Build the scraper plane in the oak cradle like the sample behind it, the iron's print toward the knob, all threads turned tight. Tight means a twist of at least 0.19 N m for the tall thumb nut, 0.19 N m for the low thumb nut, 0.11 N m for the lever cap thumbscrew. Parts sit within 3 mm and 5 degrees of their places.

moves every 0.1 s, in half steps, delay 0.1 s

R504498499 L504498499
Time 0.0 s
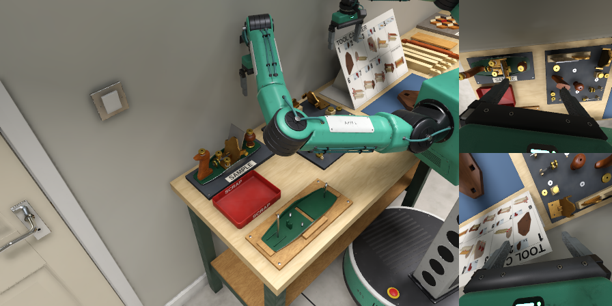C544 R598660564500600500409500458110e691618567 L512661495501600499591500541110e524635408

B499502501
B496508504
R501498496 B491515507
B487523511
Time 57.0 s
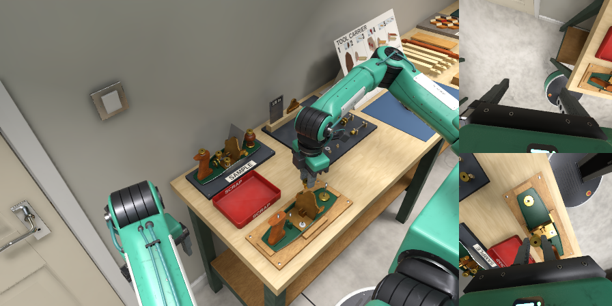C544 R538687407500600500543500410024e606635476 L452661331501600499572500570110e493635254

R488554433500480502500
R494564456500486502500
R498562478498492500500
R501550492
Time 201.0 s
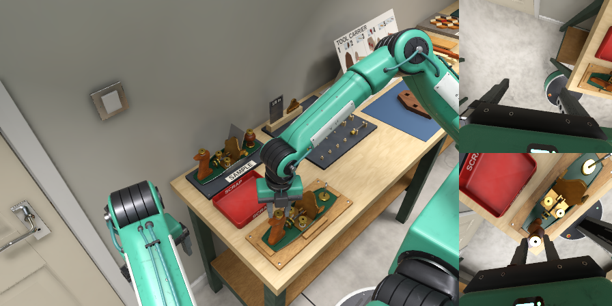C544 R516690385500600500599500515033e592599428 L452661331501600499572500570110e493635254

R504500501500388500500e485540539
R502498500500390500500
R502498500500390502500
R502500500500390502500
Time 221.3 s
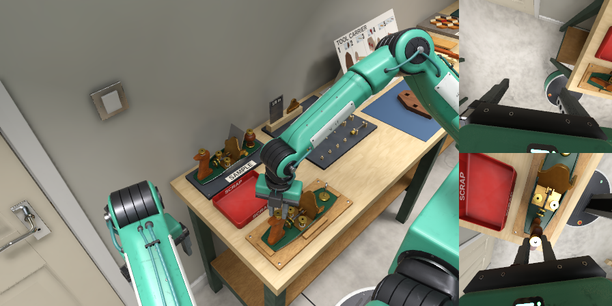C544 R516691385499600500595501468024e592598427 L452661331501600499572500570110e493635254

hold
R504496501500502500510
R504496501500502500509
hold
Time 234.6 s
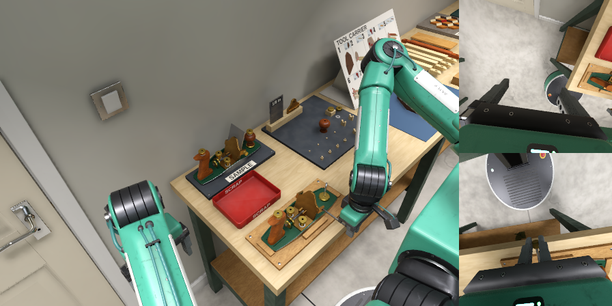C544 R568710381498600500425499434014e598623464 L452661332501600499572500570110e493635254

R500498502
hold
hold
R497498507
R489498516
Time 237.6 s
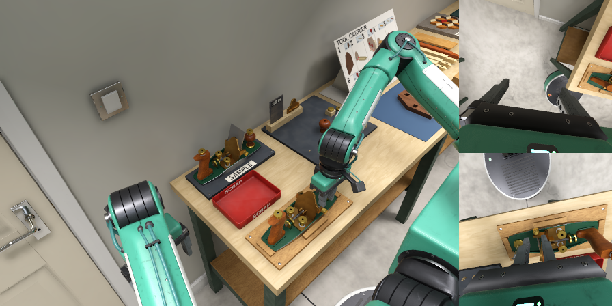C544 R551695404498600501420499440025e612621473 L452661331501600500572500570110e493635254

R487462586503558506540
R485472588503568508540
R487480584503572508523e542480509
R486484582503572508500e538480505
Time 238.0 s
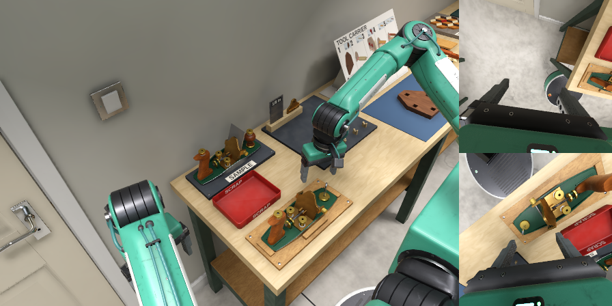C544 R548689420495600504403496477088e621618476 L453661332501600499572500570110e493635254

R486484582502572510500e533484504
R486486582502572512500
R486488582502572512500
R486488582500572512500
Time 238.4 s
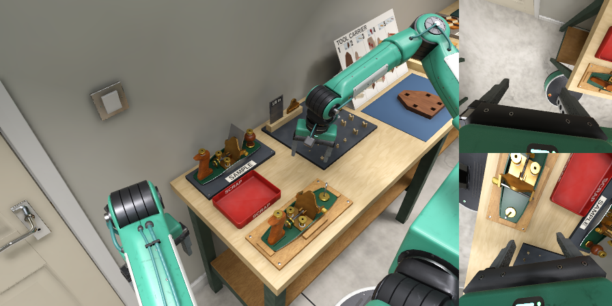C544 R544686438491599509406489531088e629614478 L452661331501600499572500570110e493635254

R486488582499572514500
R486488582499572514500e520492500
R488488581499572514500
R488486581499572514500
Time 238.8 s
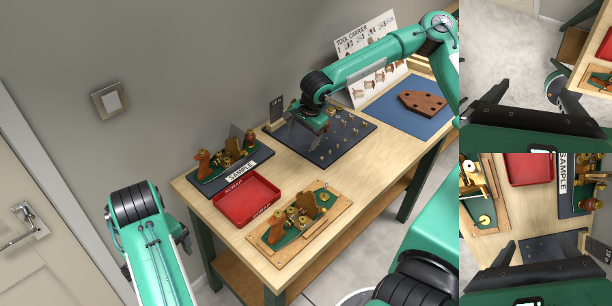C544 R541684456488598513438482576088e635613479 L452661332501600499572500570110e493635254

R486488582497570517500
R486488582497570519500
R487488584497570519500e502498500
R486488582495570519500e500498500
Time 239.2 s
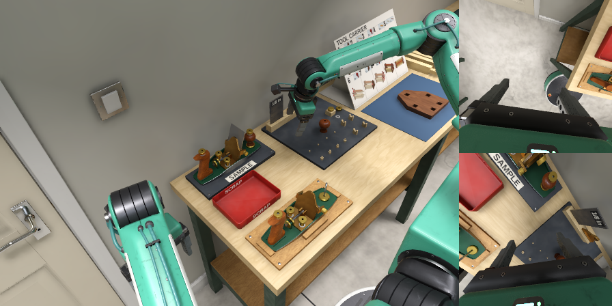C544 R537682474484597518488480597088e638613480 L452661332501600499572500570110e493635254

R486488582493570519500e496502501
R488490581493570519500
R486490582494570521500
R485492588494564521500
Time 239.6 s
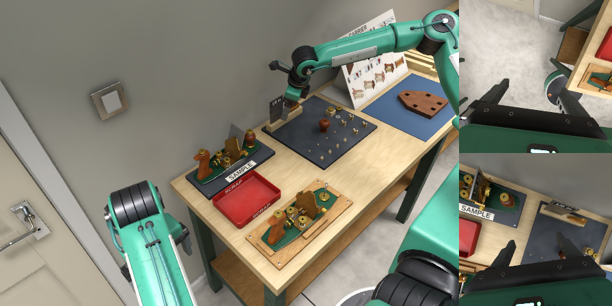C544 R533679492481595523542487590088e638613480 L452661332501600499572500570110e493635254

R486494590493556519500
R488500581495542515500
R492504567497524509500
R496512545501512504500
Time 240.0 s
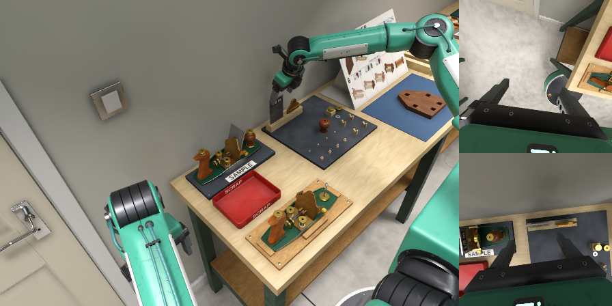C544 R530679512478594526574499567088e634618481 L452661332501600499572500570110e493635254

R498518525
R500518510
R500512502
R502506500
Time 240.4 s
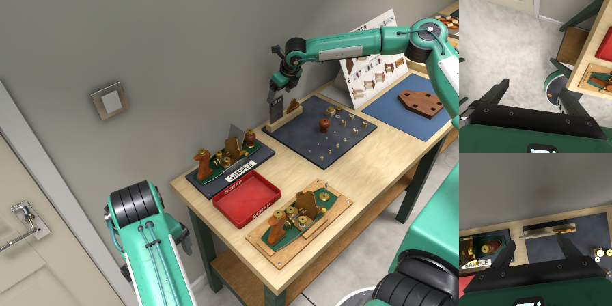C544 R529683516478594527576499565088e633620482 L452661332501600499572500570110e493636254

R504502499
hold
hold
R498510502e489502498
R495520505
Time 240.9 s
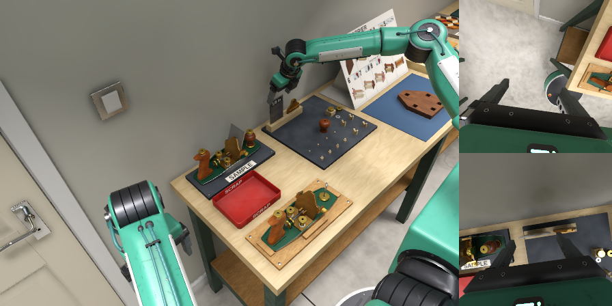C544 R529684516478594527575499566088e633620482 L452661332501600499572500570110e493635254

R495528507
R495530507500500502500
R497524507
R499516504
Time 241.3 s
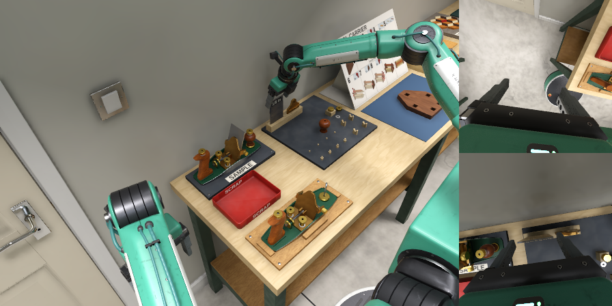C544 R527690517477594527575499566088e630623483 L452661332501600499572500570110e493635254

R500506502
hold
R504498499500500500460
R504498499500500500460
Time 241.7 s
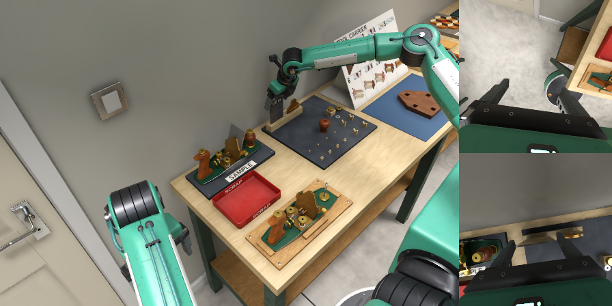C544 R527692518477594527575499566088e630624483 L452661332501600499572500570110e493635254

R502498500500500500460
R502498500500500500490
R502498500500500500490
R502498500500500500490
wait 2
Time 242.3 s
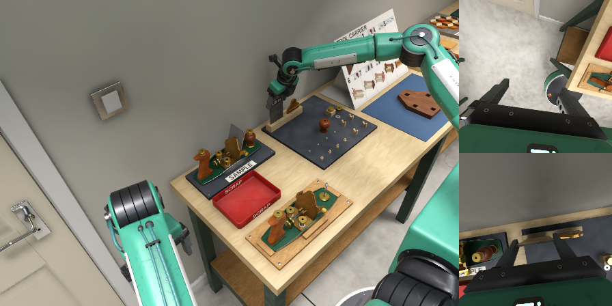C544 R527692518478594527575499566073e630624483 L452661332501600499572500570110e493635254

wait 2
R504484499
R504470499
R504454499
R506446497
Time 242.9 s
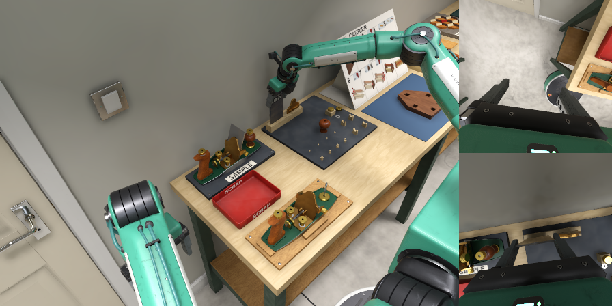C544 R527688518478594527575499566073e630623483 L452661332501600499572500570110e493635254

R508450488
R513460473498496502500
R521468445496486501500
R529472422496474501500
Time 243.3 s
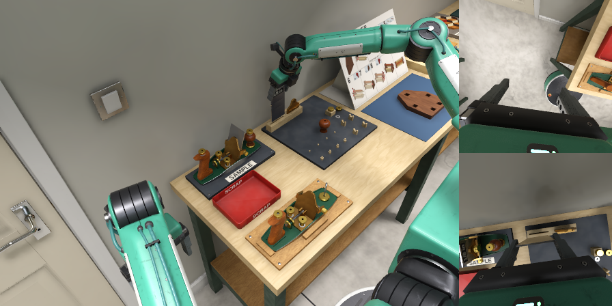C544 R528679514477594525574500567073e633619482 L452661332501600499572500570110e493635254

R534476405494460501500e554486505
R536478396491448504500e557496510
R535482392491444506500e557508514
R535484392491442508500e553514515
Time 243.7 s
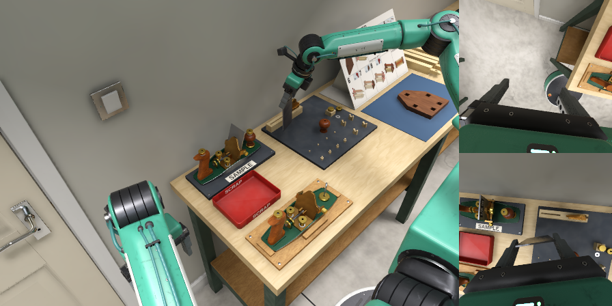C544 R536674490468594510544506590073e648616484 L453661331501600499572500570110e493635254

R537486392492442512500e551520515
R537484392494442513500e548524516
R537484392495442515500e541526515
R535486392495444519500
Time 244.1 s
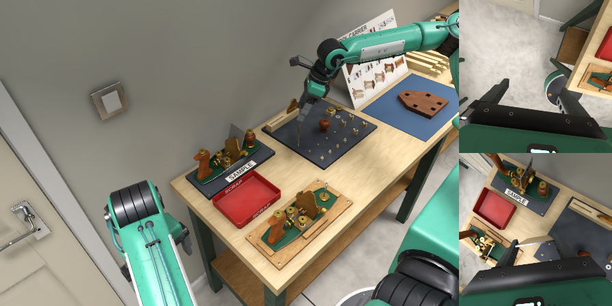C544 R542671469460591493507511599073e656619486 L452661332501600499572500570110e493635254

R535486392498446521500
R537486392498446523500
R535488390499446527500e521532513
R531492391499448529500e514530512
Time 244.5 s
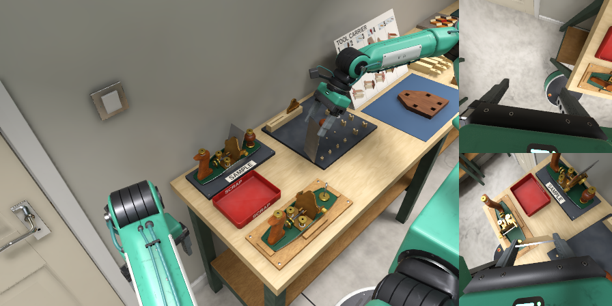C544 R550669446453584474466510593073e664625489 L452661331501600499572500570110e493635254

R525498392501454526500e499522508
R518506397500462522500e485518507
R507518413501476514500e472508505
R495528436499488508500e462500501
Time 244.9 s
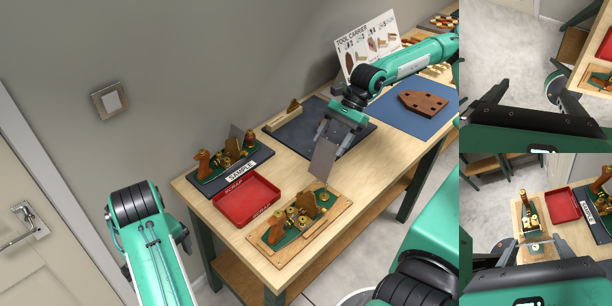C544 R554669424449576459438501578073e665629490 L453661331501600499572500570110e493635254

R484532456499494504500
R481532473
R487524486
R493512493
